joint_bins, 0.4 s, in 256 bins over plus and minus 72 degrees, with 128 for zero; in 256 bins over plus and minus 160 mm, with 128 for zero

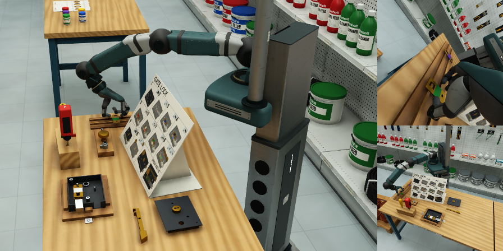R joints -23 83 40 98 155, 555 211 22, -19 19 -96, -73 -68 1, 24, tips 17 20 107, 16 73 108, 6 44 75. Torso joints 695. Base. Camera -788 1656 1080, 49 -73 -48, -82 -57 3

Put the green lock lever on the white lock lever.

128 130 126 128 128 64 128 128 128 128 128 128 128 128 128 128 128 128 128
